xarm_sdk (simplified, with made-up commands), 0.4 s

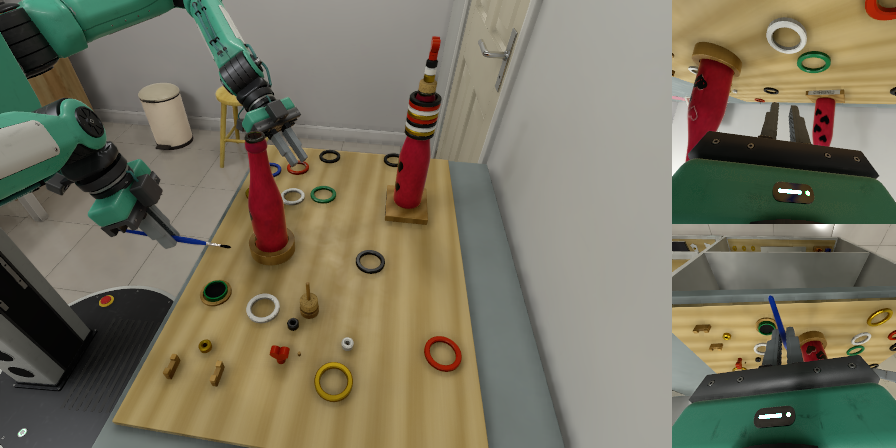R 457 -66 113, 33 7 -94, -12 99 4, 8. L 635 177 120, 60 -51 -61, 65 76 -1, 16. Base. Camera 763 -465 542, -5 73 -69, 100 8 1
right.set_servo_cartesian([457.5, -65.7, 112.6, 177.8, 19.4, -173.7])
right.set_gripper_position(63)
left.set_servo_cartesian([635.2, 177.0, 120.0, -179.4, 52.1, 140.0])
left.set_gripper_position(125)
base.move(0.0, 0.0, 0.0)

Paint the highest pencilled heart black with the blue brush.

right.set_servo_cartesian([456.8, -32.8, 126.0, 178.8, 33.5, -163.5])
right.set_gripper_position(1)
left.set_servo_cartesian([635.4, 176.9, 119.9, -179.5, 52.1, 140.0])
base.move(0.0, -0.1, 0.0)
